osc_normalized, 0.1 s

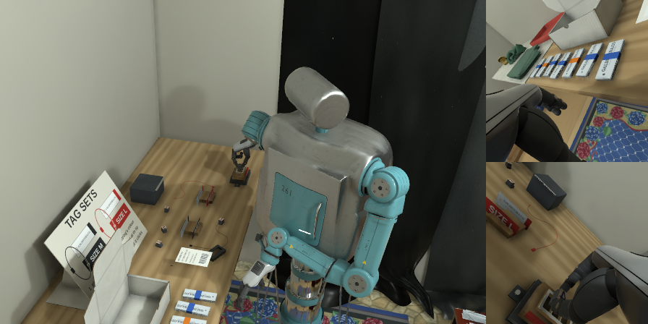R -244 -569 88, 0 0 -100, 51 -86 0, 5, tips 16 33 124, 16 60 125, 6 44 66. L 282 -32 39, 0 0 -100, -100 0 0, 96, tips 15 12 123, 21 -106 124, 4 -106 125. Base. Camera 1189 688 1254, -65 -56 -52, -67 74 4

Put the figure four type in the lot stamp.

[-0.002, 0.002, -0.031, 0.000, 0.000, 0.000, 1.00, 0.000, 0.000, 0.000, 0.000, 0.000, 0.000, 0.000, 0.000, 0.000, 0.000, 0.000, 0.000, 0.000, 0.000, 0.000, -1.00, 0.000, 0.000, 0.000, 0.000, 0.000, 0.000, 0.000, 0.000, 0.000, 0.000, 0.000, 0.000]
